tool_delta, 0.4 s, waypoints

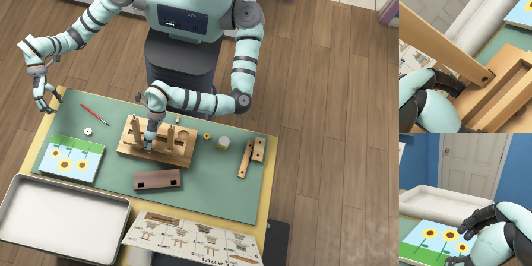R -400 1130 583, 53 79 -31, -35 -13 -93, 33, tips 13 16 104, 20 62 105, 6 62 105. L -69 1204 495, 4 100 0, 21 -1 98, 54, tips 12 -6 105, 20 -73 106, 6 -73 105. Base. Camera 1312, 8 91 40, 100 -9 0

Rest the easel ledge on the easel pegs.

R500500500500500500501t500500500m500501500 L500500501500500500502t500501500i500499500m500499500 B500500500
